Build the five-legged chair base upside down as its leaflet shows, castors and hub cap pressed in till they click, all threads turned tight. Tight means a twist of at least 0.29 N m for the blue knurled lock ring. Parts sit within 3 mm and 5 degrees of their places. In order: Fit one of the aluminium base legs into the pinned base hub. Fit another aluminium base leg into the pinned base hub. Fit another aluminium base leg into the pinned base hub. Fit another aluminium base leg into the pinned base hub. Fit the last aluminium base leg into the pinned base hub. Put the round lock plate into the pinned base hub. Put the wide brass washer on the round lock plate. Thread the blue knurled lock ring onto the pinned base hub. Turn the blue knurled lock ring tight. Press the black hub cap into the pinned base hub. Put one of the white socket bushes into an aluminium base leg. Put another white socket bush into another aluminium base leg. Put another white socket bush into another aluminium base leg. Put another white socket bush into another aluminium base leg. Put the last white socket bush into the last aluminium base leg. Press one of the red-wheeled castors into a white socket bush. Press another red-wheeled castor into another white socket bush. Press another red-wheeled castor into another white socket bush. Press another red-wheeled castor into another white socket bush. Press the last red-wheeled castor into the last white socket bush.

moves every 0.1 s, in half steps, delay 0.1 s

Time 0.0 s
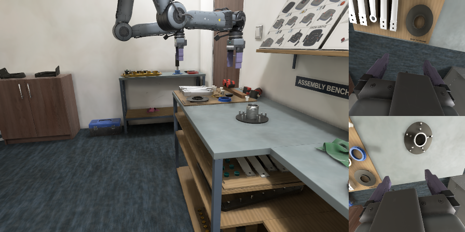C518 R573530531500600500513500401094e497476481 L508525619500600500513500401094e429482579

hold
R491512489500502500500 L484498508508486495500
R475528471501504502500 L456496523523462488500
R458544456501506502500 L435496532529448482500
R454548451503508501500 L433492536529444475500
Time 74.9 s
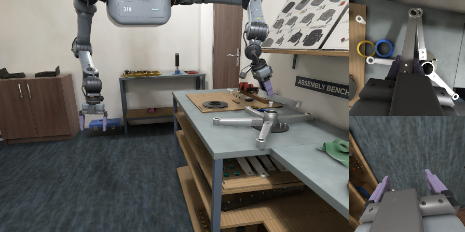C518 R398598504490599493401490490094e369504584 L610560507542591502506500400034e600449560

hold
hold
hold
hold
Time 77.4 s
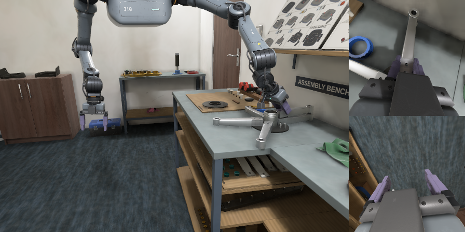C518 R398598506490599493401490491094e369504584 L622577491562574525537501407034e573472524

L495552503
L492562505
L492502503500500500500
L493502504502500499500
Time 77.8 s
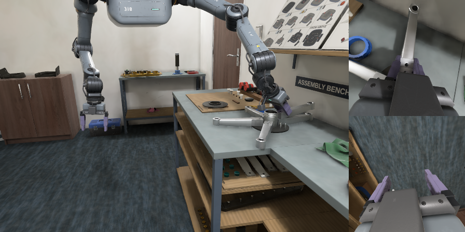C518 R399598506490599493401490491094e369504584 L623578490564573526537500407034e570474523

R496498500
hold
hold
L499498503
L499478503
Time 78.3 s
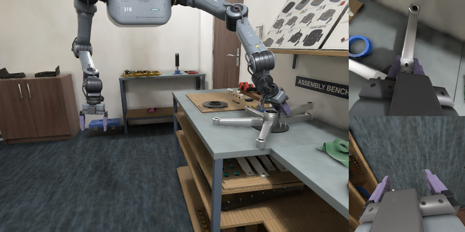C518 R398598506490599493401490491094e369504584 L622578490564573526537500407034e570474523

L501452502
L503430498
L504428500
L510462508499500503500
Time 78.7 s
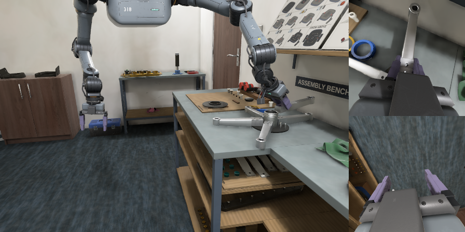C518 R398598506490599493401490491094e369504584 L622569491563573526537501407034e577467525

L515500516497502507500
hold
L505502504
hold
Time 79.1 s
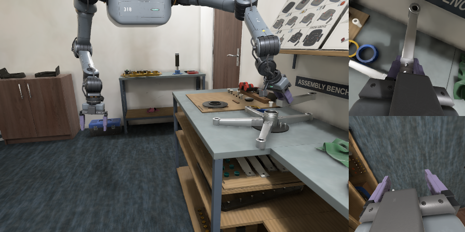C518 R398598506490599493401490491094e369504584 L624565493561575524536501407034e582462529

hold
hold
hold
hold
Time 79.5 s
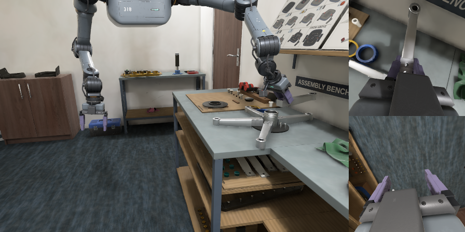C518 R398598506490599493401490491094e369504584 L624565493561575524536500407034e582462529

L502498499
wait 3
L490516495497498507500
L479536490494496513500
L483552492495496510500
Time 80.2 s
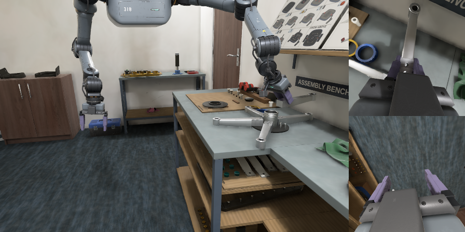C518 R398598506490599493401490491094e369504584 L624567493559577524537500407034e582463529

L493556497
L500544500
L500528500
L500526500
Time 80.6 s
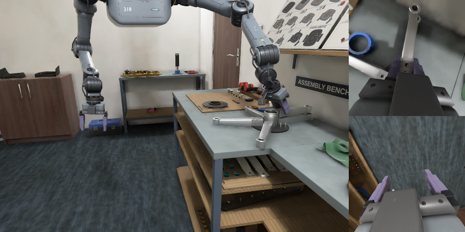C518 R398598506490599493401490491094e369504584 L621578492555580523539500408034e577470527

L498538501
L493552504
L491562508
L492502503502500499500
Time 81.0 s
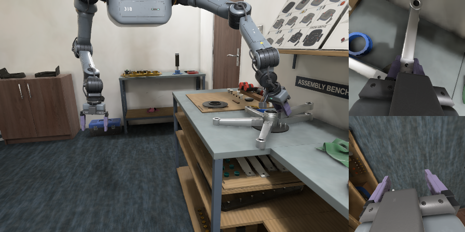C518 R399598506491599493401490491094e369504583 L622579491557578525539500408034e574472525

hold
hold
hold
hold
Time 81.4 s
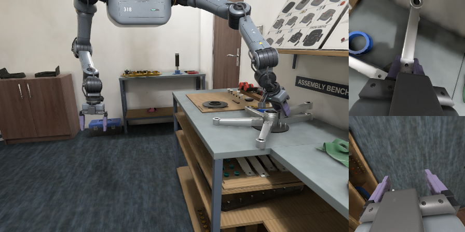C518 R398598506490599493401490491094e369504584 L621579491557579525539500408034e574472525

L499480503
L499454503
L502434499
L504432500
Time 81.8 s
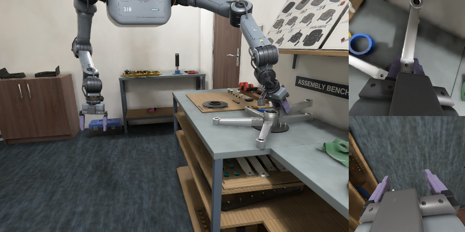C518 R398598506490599493401490491094e369504584 L621574491557578525539501408034e577468526

L502460503498500501500
L498492508498502504500
hold
hold
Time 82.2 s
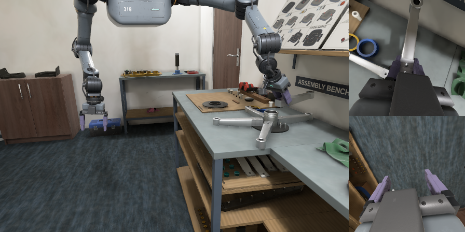C518 R398598506490599493401490491094e369504584 L621566492556580523539500408034e583462530

L501500497
hold
hold
hold
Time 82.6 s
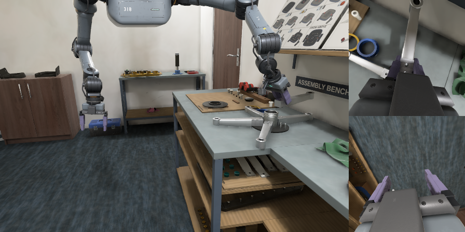C518 R398598506490599493401490491094e369504584 L621566492555580523538500408034e583462530

L502520499496500509500
L502542496494500520500
L504552500497500514500
L502554499
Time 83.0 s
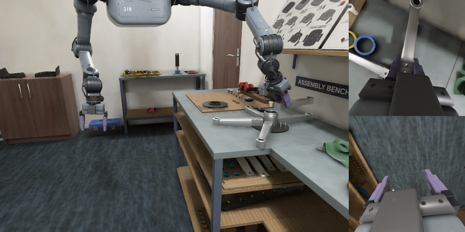C518 R398598506490599493401490491094e369504584 L621571492549585521538501408034e584463532

L496544498
L497528499
L499528503
L498540504
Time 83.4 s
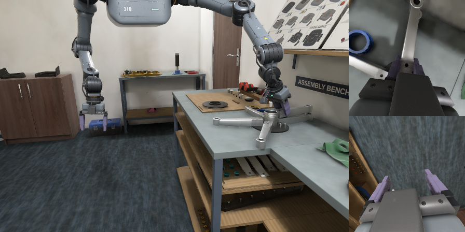C518 R398598506490599493401490491094e369504584 L622578491548585521539501408034e579469529

L490554506
L489562509
L493502504502500499500
hold
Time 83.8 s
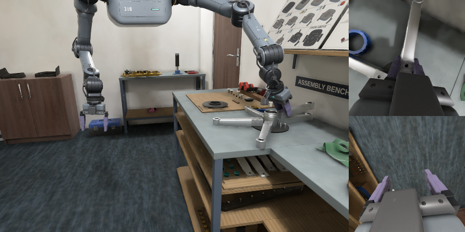C518 R399598506490599493401490491094e369504583 L623579490549584521539500408034e578470528

hold
hold
hold
L499482503
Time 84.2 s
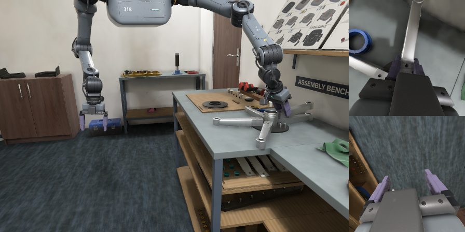C518 R398598506490599493401490491094e369504584 L622579490549584521539501408034e578470528

L499458503
L502438499
L502436499
L499460503501500502500
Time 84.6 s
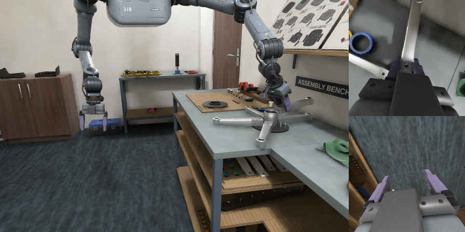C518 R398598506490599493401490491094e369504584 L622571491549584521539501408034e582464530

L496490509500502504500
hold
L499500503500500500500
hold
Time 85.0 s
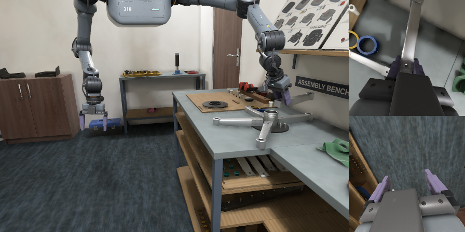C518 R398598506490599493401490491094e369504584 L621567492547586521538502407034e586460533

hold
L501518497495500508500
L502540496491502515500
L503552498493502512500
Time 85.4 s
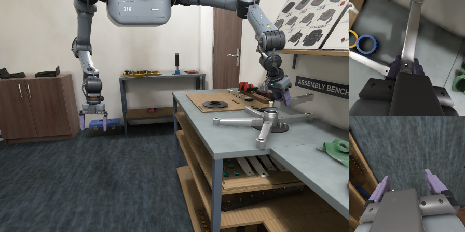C518 R398598506490599493401490491094e369504584 L621569491544587519538501408034e586461534

L501554497
L498542497
L499526498
L499528503
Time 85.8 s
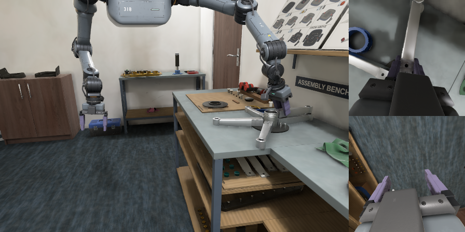C518 R398598506490599493401490491094e369504584 L621579491540590516537500407034e583466533

L498540504
L491554508
L492564510
L492502503502500499500
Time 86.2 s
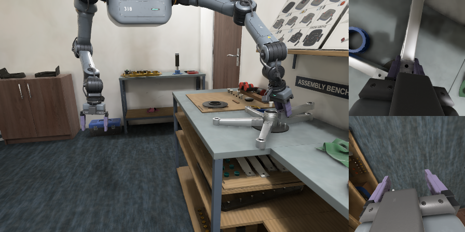C518 R399598506490599493401490491094e369504583 L622580490541589517538500407034e581468532

hold
hold
hold
hold
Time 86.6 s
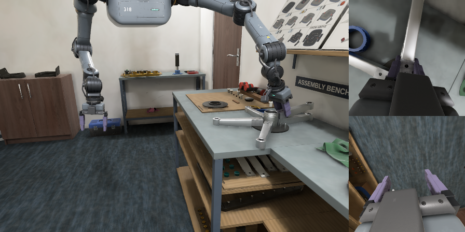C518 R398598506490599493401490491094e369504584 L621580490541589517538500407034e581468531

L504496507500502500500
L505492508498510501500
L508492495498526504500
L507498474498540508500
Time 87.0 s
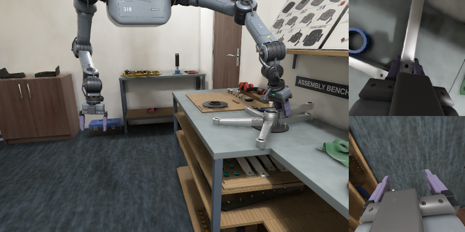C518 R398598506490599493401490491094e369504584 L622579491541590515534500406034e584466534

L498502468500544507500e510480508
L490502473499538503500e505474497
L481500486498522501500e504478495
L473500496e502488496
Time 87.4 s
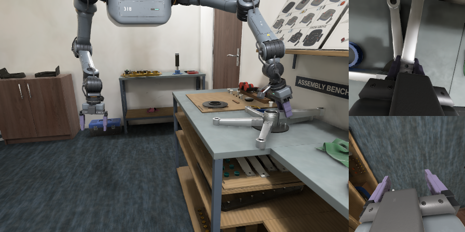C518 R398598506490599493401490491094e369503583 L622580485539592502504500400034e587462535

L465500496
L460502497
L460502497
L460502497501500502500
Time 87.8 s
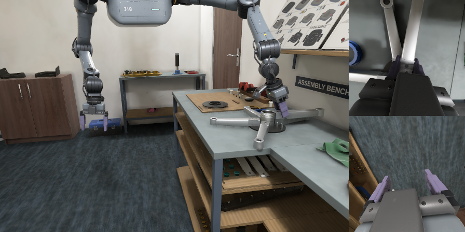C518 R398598506490599493401490491094e369504584 L617579485539592500501500400034e587460535

L458502498
L457500496499500503500
L460500497
L465500496
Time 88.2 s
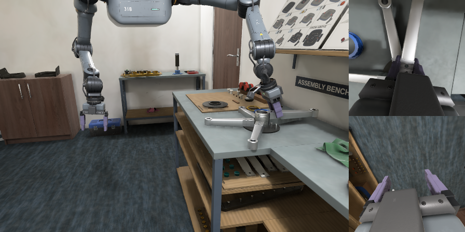C518 R398598506490599493401490491094e369504584 L611579485538592500501500400034e587460534

L475500497
R497500499
hold
hold
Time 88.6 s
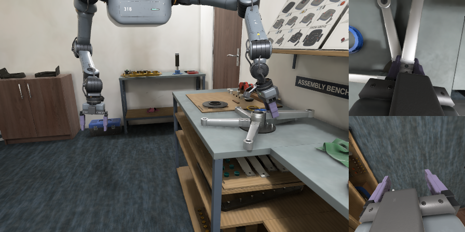C518 R398598506490599493401490491094e369504584 L607579485538593500501500400034e587460534

L500490500
L507476503
L508450502
L504428502498492497500
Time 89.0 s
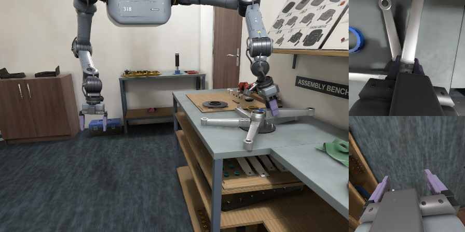C518 R398598506490599493401490491094e369504584 L607576485537593500501500400034e588458535

L485420502483462499500
L467424504469430503500
L458434508462412503500
L458446508460406504500
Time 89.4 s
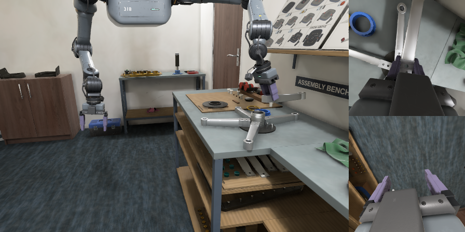C518 R398598506490599493401490491094e369504584 L603559486536593499537484409034e594450543

L461456506458404505500
L464464504458404505500e509498522
L476476499459404507500e508496516
L485486495460404509500
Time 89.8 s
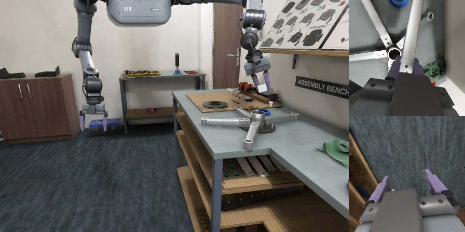C518 R398598506490599493401490491094e369503583 L594550487534594494588466467034e597449549

L490490492461404510500
L492494491461402510500
L494498490463402512500
L494498490464404514500
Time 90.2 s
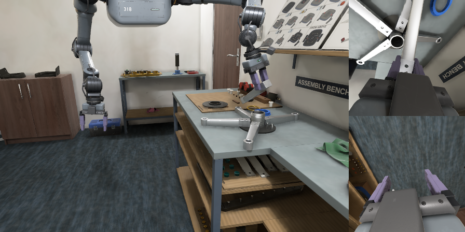C518 R398598506490599493401490491094e369504584 L592548485532594490586476546034e597451552

L495496492465404513500
L495498492465402515500e500504504
L495500489466402517500
L497498488467404519500
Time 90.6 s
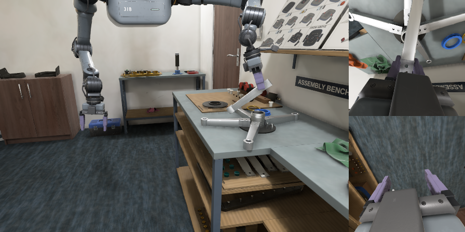C518 R398598506490599493401490491094e369504584 L591548483530594486530504595034e598453554

L495500489467404519500
L496500490468402520500
L498502489469402522500
L500504488467402523500
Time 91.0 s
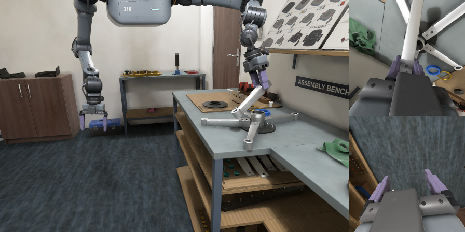C518 R398598506490599493401490491094e369504583 L590549481527595483456528585034e597456556

L501506487467402523500
L506512487468404525500e498510508
L518530479468404525500e495516503
L531548473469404527500e490530499
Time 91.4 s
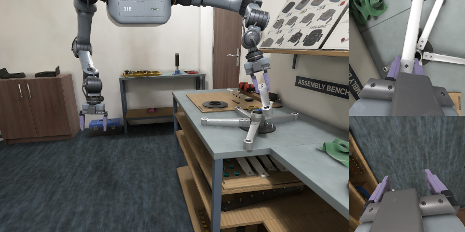C518 R398598506490599493401490491094e369503583 L591552478525595479407529523034e597459558

L536558470471404528500e486540497
L537558472471408525500e485538495
L531548478475424521500e487530494
L525534484484446515500
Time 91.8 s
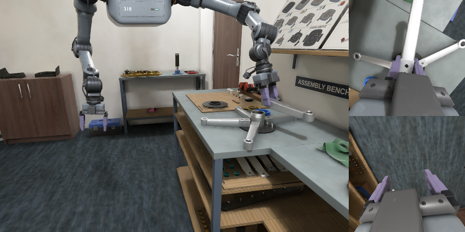C518 R398598506490599493401490491094e369503583 L599565472522595476413508451034e594467556

L512516490491472508500
hold
hold
L502498499499500498500
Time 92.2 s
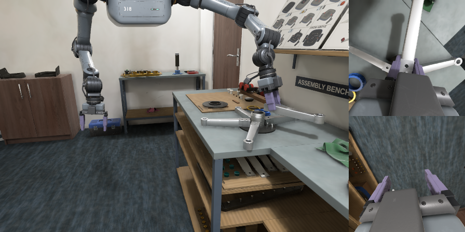C518 R398598506490599493401490491094e369503583 L601568470521595475424500435034e592470555

L502502499
L502520499497498499500
L503542501496496498500
L501552502
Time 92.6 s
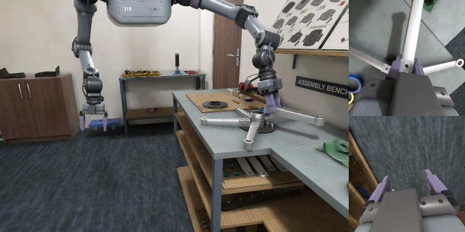C518 R398598506490599493401490491094e369503583 L602571470522594475425500434034e592471555

L500550500
L501536497
L502522499
L502518499
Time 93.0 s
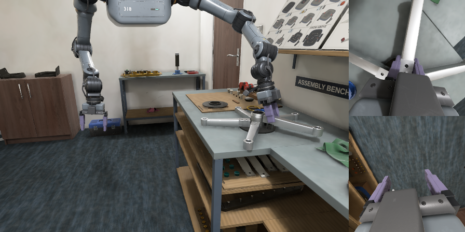C518 R398598506490599493401490491094e369503583 L601581470522594475425500434034e588477553

L502520499
L500526500
L500526500
L500516500
